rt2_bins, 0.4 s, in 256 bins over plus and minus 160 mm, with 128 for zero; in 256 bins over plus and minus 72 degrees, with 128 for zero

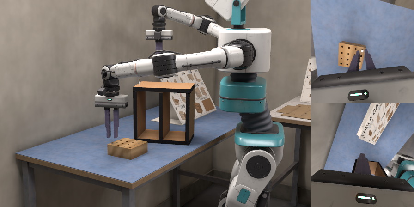R 470 -251 322, 0 0 -100, -100 0 0, 0. L 554 266 87, 0 0 -100, 100 0 0, 19. Base. Camera -29 2007 605, 22 -95 -21, -97 -22 0

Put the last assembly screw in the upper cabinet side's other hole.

0 128 128 128 128 128 128 253 128 129 114 128 128 128 217 128 128 128
